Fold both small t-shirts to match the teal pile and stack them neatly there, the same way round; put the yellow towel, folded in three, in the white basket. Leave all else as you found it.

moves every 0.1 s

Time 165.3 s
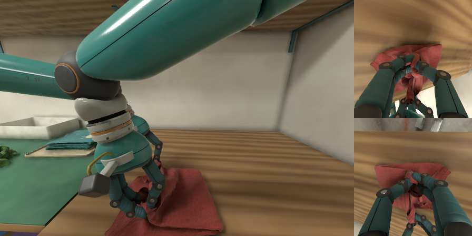C514 R485554293526597501404526494000t500493645i512505646m488506646e534470268 L483554326547588502588453505000t500508645i512496647m488497645e391486289 E518514

R484516499501500498500 L484515499501500496500
R485515499501500498500 L484515499501499496500
R486514499500500498500 L486513500500499497500
R488512499500500498500 L489511500500500498500
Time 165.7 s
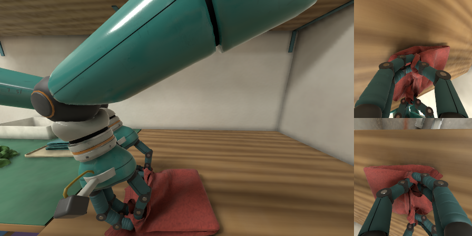C514 R478560293529596502405529494000t500493645i512505646m488506646e525476266 L476560325551586503586449506000t500508645i512496647m488497645e386488285 E518514

R491509500 L491508500500500498500
R494506500 L493506500
R497503500 L497503500
hold
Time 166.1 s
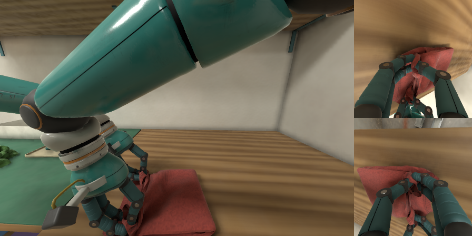C514 R476563293530595502405530494000t500493645i512505646m488506646e521479264 L474562325553585504585447506000t500508645i512496647m488497645e384489283 E518514

R500501500
R500501500500500499500
hold
hold
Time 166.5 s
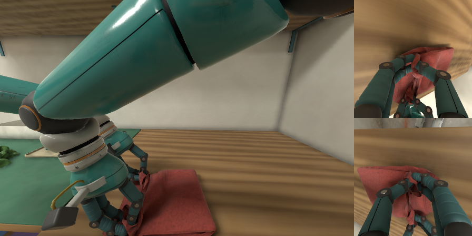C514 R476563293531595502405531494000t500493645i512505646m488506646e521479264 L474563325553585503585447506000t500508645i512496647m488497645e384489283 E518514

hold
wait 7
R499499500 L499500500t500475485i500522488
R497499500t500518489i500486492m500486493 L497499500t500481489i500515491m500512493
R496499499t500502497i500500498m500500498 L496499500t500496496i500500497m500498498
